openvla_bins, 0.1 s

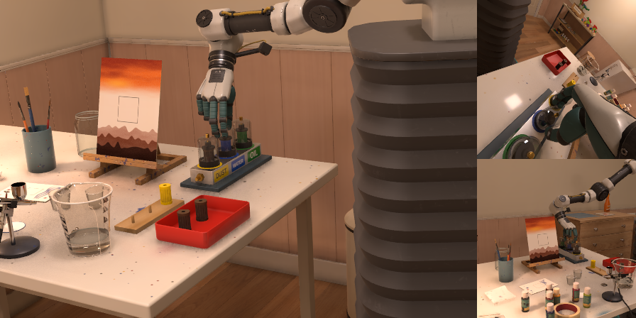R -32 -71 1842, 6 95 31, -26 31 -91, 48, tips 15 15 124, 24 78 126, 7 79 125, -10 40 66, -21 39 60. Base. Camera 1338, -6 -95 -31

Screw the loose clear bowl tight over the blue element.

128 128 128 128 130 129 121 128 130 128 128 126 128 128 126 128 128 128 128 128 128 128 128 128 128
